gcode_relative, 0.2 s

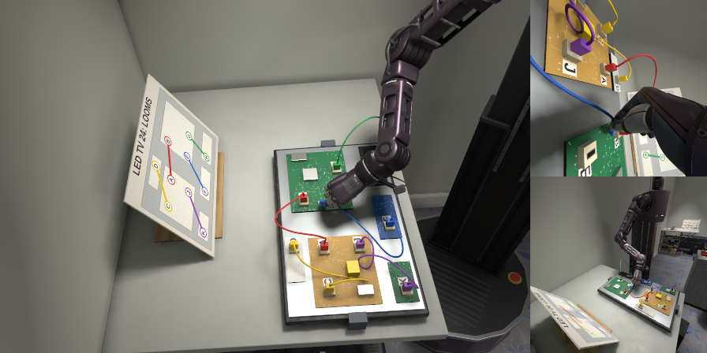R 396 -350 87, -5 -47 -88, 97 -25 8, 0, tips 13 35 106, 14 44 106, 5 38 53, -8 34 48, -18 33 44. Base. Camera 1019 -71 1040, -50 -38 -78, -55 83 -6

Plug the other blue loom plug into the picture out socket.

G91 G1 X-4.9 Y0.9 Z4.3 A5.2 B-4.2 C1.5 S0.0
